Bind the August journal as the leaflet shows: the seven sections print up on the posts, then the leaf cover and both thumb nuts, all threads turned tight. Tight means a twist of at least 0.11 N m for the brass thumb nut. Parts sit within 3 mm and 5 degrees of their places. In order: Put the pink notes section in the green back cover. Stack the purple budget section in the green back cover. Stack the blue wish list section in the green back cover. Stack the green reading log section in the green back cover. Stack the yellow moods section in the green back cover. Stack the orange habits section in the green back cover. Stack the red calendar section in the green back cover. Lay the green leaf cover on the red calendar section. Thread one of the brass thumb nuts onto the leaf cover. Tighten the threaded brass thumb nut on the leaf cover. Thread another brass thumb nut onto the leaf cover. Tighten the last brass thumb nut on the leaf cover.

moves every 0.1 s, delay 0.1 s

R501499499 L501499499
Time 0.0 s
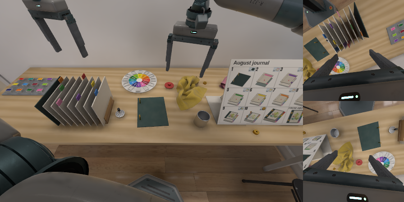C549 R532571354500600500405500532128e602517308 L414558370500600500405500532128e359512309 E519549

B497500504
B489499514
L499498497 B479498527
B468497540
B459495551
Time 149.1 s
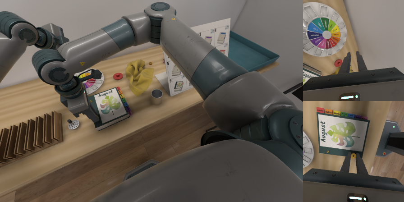C554 R438612311500600500545500411020e506538361 L412585389517573567481436574022e362569276 E473554

R501501500
R501501500500508499500
R501500500500523499500
R501499500500537500500
R501499500500546500500
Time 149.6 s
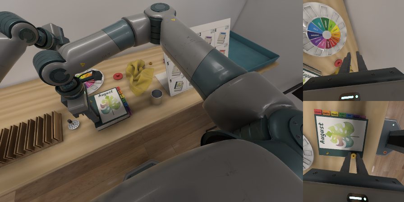C554 R438612311500600500537500407020e506539361 L412585389517573567481436574022e362569276 E473554

R501499500500549500500
R501500500500550500500
R501501500501550500500
R501502500501550500500
R501502500500550500500
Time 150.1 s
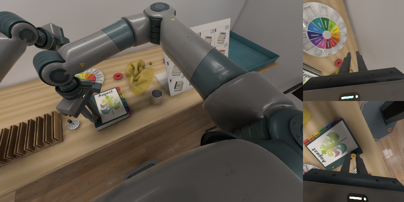C554 R438613311500600500478500402020e506539361 L412585389517573567481436574022e362569277 E473554

R501502500500551500500
R501501500500551500500
R501501500501551500500
R501500500501550500500
R501501500501550500500
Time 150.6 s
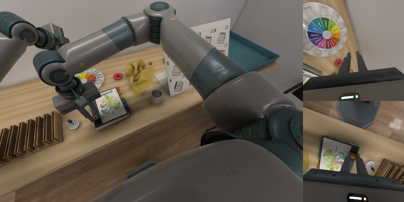C554 R437613311500600500416500446020e506538361 L412585390517573567481436574022e362569277 E473554

R501501500500550500500
R501501500500551500500
R501500500500551500500
R501500500500551500500
R501501500500550500500
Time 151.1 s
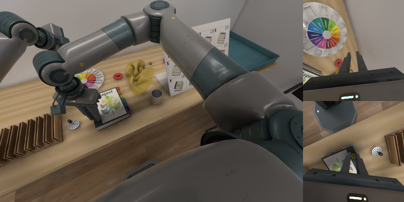C554 R437613311500600500401500515020e506537361 L412585389517573567481436574022e362569277 E473554

R501501500501550500500
R501501500501550500500
R501501500500551500500
R501500500500551501500
R501500500500550501500
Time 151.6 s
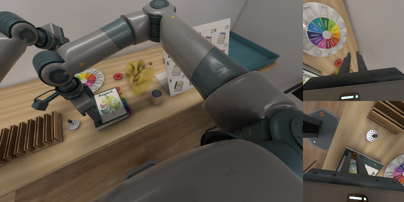C554 R437613311500600500435500576020e506537360 L412585389517573567481436574022e362569277 E473554

R502501500501550500500
R502501500500550500500
R501500500500551500500
R501500500500551500500
R501501500501551500500
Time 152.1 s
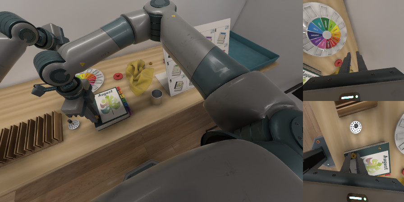C554 R437613311500600500500500600020e506536361 L412585389517573567481436574022e362569277 E473554

R501501500501550500500
R501500500500550500500
R501500500500550500500
R502500500500550500500
R502501500501551500500
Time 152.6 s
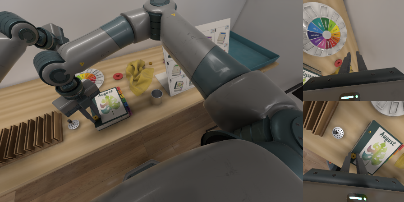C554 R437613311500600500566500576020e506535360 L412585389517573567481436574022e362569277 E473554

R501501500500551500500
R501500500500551500500
R501500500500550500500
R501501500500550500500
R501501500500550500500
